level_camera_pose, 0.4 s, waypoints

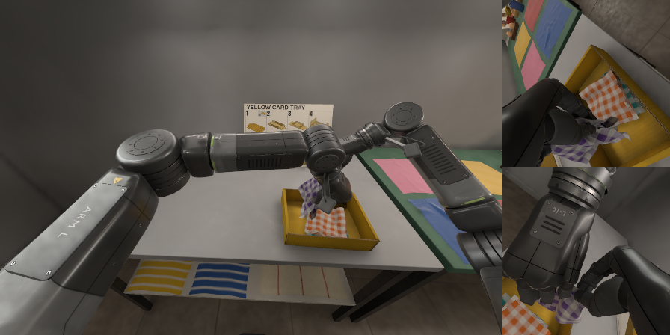R 209 328 379, -21 98 2, -97 -22 8, 0, tips 18 40 124, 21 54 126, 8 49 126, -13 47 122, -28 49 109. L 197 377 317, -17 92 34, -97 -22 9, 0, tips 13 -40 125, 21 -52 126, 5 -52 126, -12 -47 121, -27 -49 109. Base. Head 2 34. Camera 1360, 0 62 79, 100 0 0
R552582345479598502403478508000t500500500i500500500m500500500r500500500l500500500 L549594329483592534403478509000t500500500i500500500m500500500r500500500l500500500 B500500500 E500500

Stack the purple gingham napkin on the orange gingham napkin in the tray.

R552585345476597502404476512000t502535481i499479491m497489495l500501500 L550593327481593532404476512000t507458477i498524489m500512493 E499500
